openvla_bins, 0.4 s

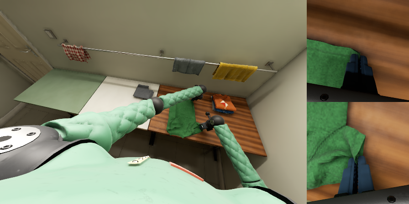R 426 226 909, -11 43 90, 96 -19 21, 4. L 418 -24 1085, -1 40 92, 97 22 -9, 3. Base. Camera 897, -1 -59 -81

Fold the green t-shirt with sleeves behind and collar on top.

128 128 128 128 128 128 1 128 128 128 128 126 129 1 128 128 128
